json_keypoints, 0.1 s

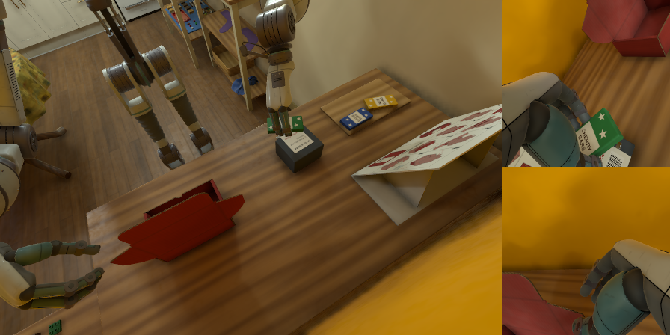R 689 -268 218, 3 71 -70, 100 -6 -1, 34, tips 21 31 153, 30 85 154, 5 85 155. L 554 311 153, 10 14 -99, -83 55 -1, 51, tips 22 -23 153, 30 -95 154, 6 -93 155. Base. Camera 952 35 688, -49 18 -85, 50 86 -11
{"right": {"points": [685.1, -353.2, 302.1, 662.4, -266.2, 218.1, 716.1, -269.2, 217.8], "thumb": [21.4, 30.9, 153.5], "index": [30.0, 85.2, 154.4], "middle": [5.5, 84.9, 154.6]}, "left": {"points": [541.7, 294.9, 271.6, 524.6, 330.9, 153.1, 583.4, 291.9, 153.8], "thumb": [21.6, -23.4, 153.0], "index": [29.7, -95.3, 153.9], "middle": [5.8, -93.5, 154.9]}, "base": [0.0, 0.0, 0.000]}

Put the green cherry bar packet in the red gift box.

{"right": {"points": [685.0, -353.5, 301.6, 662.3, -266.4, 217.8, 716.0, -269.4, 217.5], "thumb": [21.5, 30.9, 153.5]}, "left": {"points": [549.4, 228.7, 272.7, 543.9, 262.3, 154.2, 584.6, 223.8, 154.7], "thumb": [20.9, -33.3, 151.4], "index": [29.7, -93.3, 154.0], "middle": [6.3, -85.6, 153.0]}}
